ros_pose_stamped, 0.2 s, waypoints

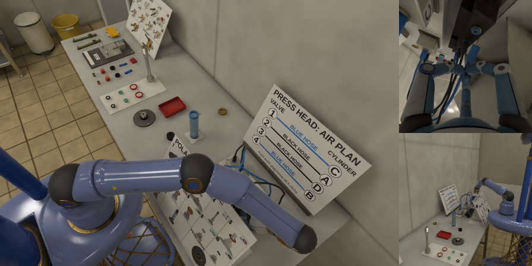R 459 -272 120, -4 73 -68, -99 6 11, 5, tips 0 -12 133, 9 6 133, -8 6 132. Base. Camera 156 -432 982, 36 47 -81, 80 -60 0
pose: {position: {x: 0.4595, y: -0.2719, z: 0.1196}, orientation: {x: -0.613, y: 0.682, z: 0.309, w: 0.251}}
gripper: {position: 0.0054}
thumb: {thumb_x: 0.0000, thumb_y: -0.0117, thumb_z: 0.1326}
index: {index_x: 0.0088, index_y: 0.0058, index_z: 0.1328}
middle: {middle_x: -0.0077, middle_y: 0.0062, middle_z: 0.1319}
base: {forward: 0.0000, left: 0.0000, turn_left: 0.000}

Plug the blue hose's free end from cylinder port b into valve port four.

pose: {position: {x: 0.4594, y: -0.2720, z: 0.1172}, orientation: {x: -0.613, y: 0.683, z: 0.307, w: 0.251}}
gripper: {position: 0.0000}
thumb: {thumb_x: 0.0000, thumb_y: -0.0066, thumb_z: 0.1295}
index: {index_x: 0.0022, index_y: 0.0016, index_z: 0.1278}
middle: {middle_x: -0.0021, middle_y: 0.0016, middle_z: 0.1279}
